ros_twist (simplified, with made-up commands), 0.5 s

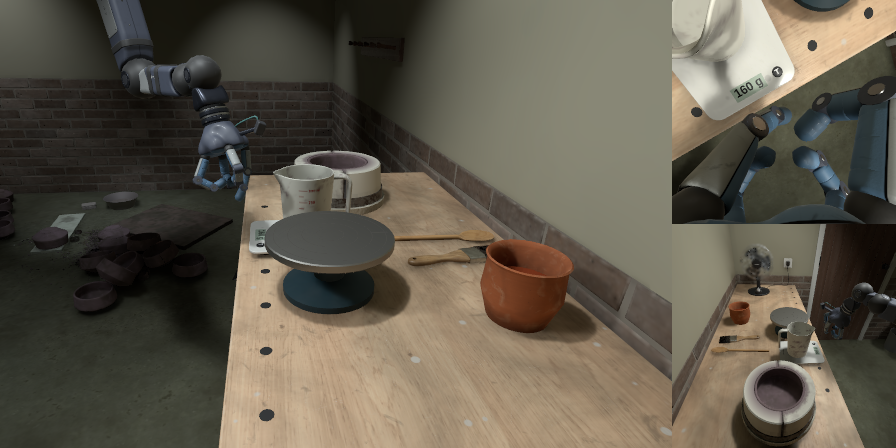R 357 295 924, 30 24 -92, 32 -94 -13, 7, tips 0 0 147, 23 0 108, 0 23 108, -23 0 108. Base. Camera 1231 359 1229, -91 15 -39, 15 99 3

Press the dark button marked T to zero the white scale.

twist: {linear: {x: 0.015, y: 0.038, z: -0.039}, angular: {x: 0.38, y: 0.03, z: -0.54}}
gripper: {position: 0.007}
thumb: {thumb_x: 0.000, thumb_y: 0.000, thumb_z: 0.000}
index: {index_x: 0.000, index_y: 0.000, index_z: 0.000}
middle: {middle_x: 0.000, middle_y: 0.000, middle_z: 0.000}
ring: {ring_x: 0.000, ring_y: 0.000, ring_z: 0.000}
cmd_vel: {linear: {x: 0.000, y: 0.000}, angular: {z: 0.000}}
